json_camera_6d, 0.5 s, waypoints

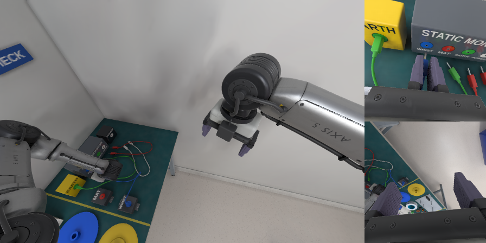R 114 46 350, 0 64 76, 82 44 -37, 94. L -458 257 682, -82 20 54, 23 -75 62, 11. Base. Camera 749, 0 -65 -76
{"right": {"position": [0.114, 0.046, 0.350], "rotation": [0.579, -0.623, 0.526, 0.815, 0.443, -0.373], "gripper": 0.094}, "left": {"position": [-0.458, 0.257, 0.682], "rotation": [-0.530, -0.634, -0.563, 0.231, -0.747, 0.623], "gripper": 0.011}, "base": [0.000, 0.000, 0.000]}

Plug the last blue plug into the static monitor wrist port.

{"right": {"position": [0.114, 0.046, 0.350], "rotation": [0.580, -0.623, 0.525, 0.815, 0.443, -0.374], "gripper": 0.094}, "left": {"position": [-0.471, 0.254, 0.684], "rotation": [-0.529, -0.635, -0.563, 0.234, -0.747, 0.623], "gripper": 0.000}, "base": [0.000, 0.000, 0.000]}
